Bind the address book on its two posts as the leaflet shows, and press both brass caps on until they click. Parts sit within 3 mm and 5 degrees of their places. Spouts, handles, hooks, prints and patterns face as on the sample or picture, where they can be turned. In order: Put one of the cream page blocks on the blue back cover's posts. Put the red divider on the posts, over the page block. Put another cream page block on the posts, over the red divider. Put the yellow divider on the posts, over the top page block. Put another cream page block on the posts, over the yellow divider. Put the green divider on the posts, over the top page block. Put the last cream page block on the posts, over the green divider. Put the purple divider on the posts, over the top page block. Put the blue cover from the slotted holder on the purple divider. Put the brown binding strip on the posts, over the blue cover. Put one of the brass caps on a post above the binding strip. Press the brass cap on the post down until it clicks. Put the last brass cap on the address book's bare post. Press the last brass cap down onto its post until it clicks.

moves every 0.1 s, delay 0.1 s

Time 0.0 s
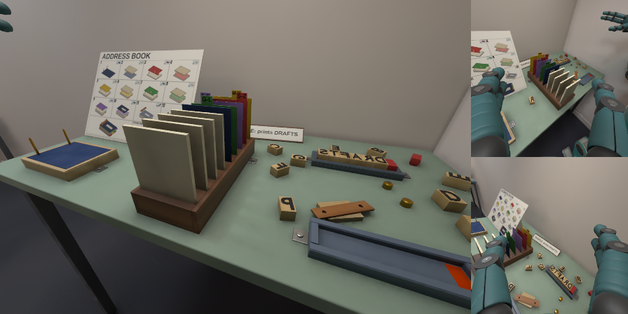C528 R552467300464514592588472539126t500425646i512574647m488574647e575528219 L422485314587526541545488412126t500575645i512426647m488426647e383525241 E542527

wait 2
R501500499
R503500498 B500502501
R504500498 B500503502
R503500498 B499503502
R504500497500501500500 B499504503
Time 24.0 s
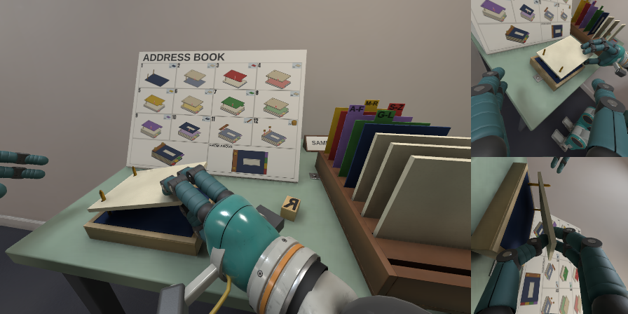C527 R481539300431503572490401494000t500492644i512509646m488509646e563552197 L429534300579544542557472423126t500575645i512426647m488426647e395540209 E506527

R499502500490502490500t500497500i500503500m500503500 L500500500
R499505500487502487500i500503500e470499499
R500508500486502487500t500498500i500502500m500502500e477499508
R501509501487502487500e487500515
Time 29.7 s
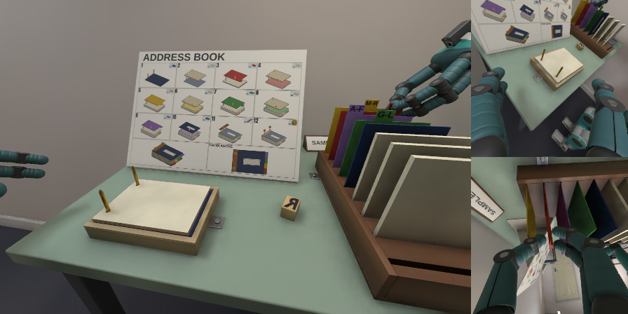C527 R576519335435576502488492401010t500486646i512513647m488513647e610495262 L429534300579544542557472423126t500575645i512426647m488426647e395540209 E506527

Rt500506500i500494500m500494500
Rt500503499i500497499
Rt500513493i500490495m500490495
Rt500524486i500481490m500482490
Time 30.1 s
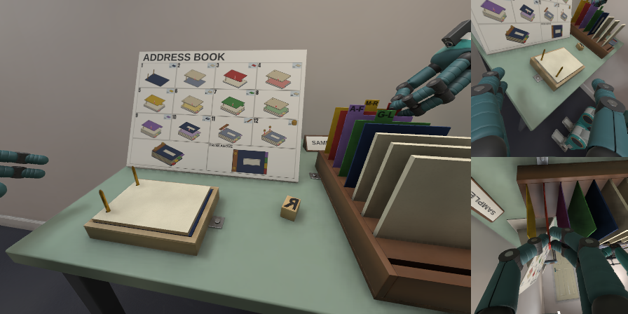C527 R576519335435576502488492401000t500492646i512507647m488508647e610495262 L429534300579544542557472423126t500575645i512426647m488426647e395540209 E506527

Rt500531479i500475486m500476486
Rt500529480
hold
R500497500
R500493500
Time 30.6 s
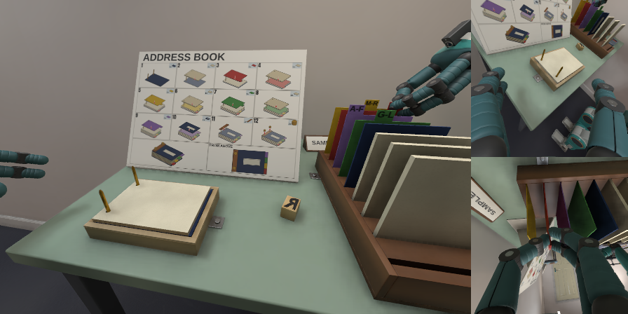C527 R576519335435576502488492401000t500494644i512506646m488506646e610495262 L429534300579544542557472423126t500575645i512426647m488426647e395540209 E506527

R500485500
R500476500
R498467500500500501500e504478504
R495461501500500503500e504476504
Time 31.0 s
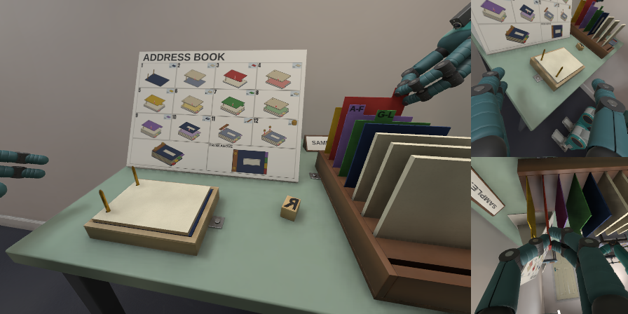C527 R575511335435576502488492401000t500494644i512506646m488506646e610492263 L429534300579544542557472423126t500575645i512426647m488426647e395540209 E506527

R493458501500501506500e500480506
R489457502500501509500e496485508
R487453504500501510500
R485456504500502511500
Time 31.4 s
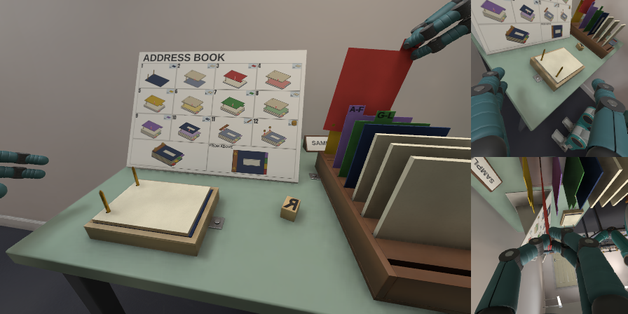C527 R572492336428569503488491401000t500494644i512506646m488506646e611483265 L429534300579544542557472423126t500575645i512426647m488426647e395540209 E506527

R483457505500503512500
R482459507499504512500
R480464508498505513500
R477471508498506513500
